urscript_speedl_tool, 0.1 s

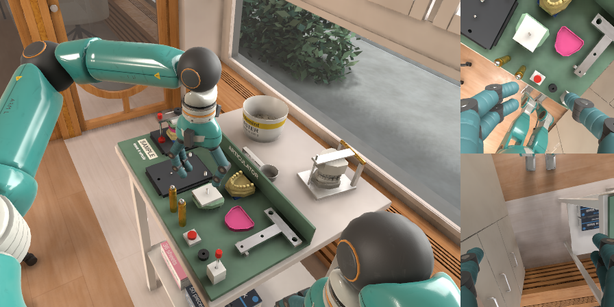R 145 472 161, 0 100 0, -41 0 91, 126, tips 0 -75 146, 12 74 147, -12 74 147. L -31 491 507, 0 100 0, 90 0 -44, 55, tips 0 42 146, 12 -30 147, -12 -30 147. Camera 1553, 5 65 76, 100 -7 0

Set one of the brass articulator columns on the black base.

speedl(in_tool([0.000, 0.000, 0.000, 0.00, 0.00, 0.00]), a=5) # right
rq_move(0) # right
set_thumb([0.000, 0.000, 0.000]) # right
set_index([0.000, 0.000, 0.000]) # right
set_middle([0.000, 0.000, 0.000]) # right
speedl(in_tool([0.024, -0.044, 0.018, 0.00, 0.00, -0.61]), a=5) # left
rq_move(177) # left
set_thumb([0.000, -0.058, 0.000]) # left
set_index([0.000, -0.025, 0.000]) # left
set_middle([0.000, -0.025, 0.000]) # left
